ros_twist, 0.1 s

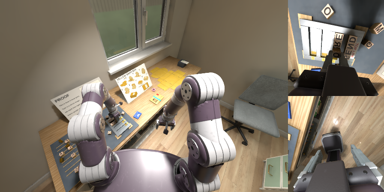R 329 -117 179, 0 0 -100, 0 -100 0, 94. L 428 284 73, -1 0 -100, 64 76 -1, 24. Base. Camera 21 7 854, 67 5 -74, 8 -100 0

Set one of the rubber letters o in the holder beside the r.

right_twist: {linear: {x: 0.000, y: 0.000, z: 0.000}, angular: {x: 0.00, y: 0.00, z: 0.00}}
right_gripper: {position: 0.094}
left_twist: {linear: {x: 0.000, y: 0.005, z: -0.008}, angular: {x: 0.00, y: 0.00, z: 0.00}}
left_gripper: {position: 0.012}
cmd_vel: {linear: {x: 0.000, y: 0.000}, angular: {z: 0.00}}
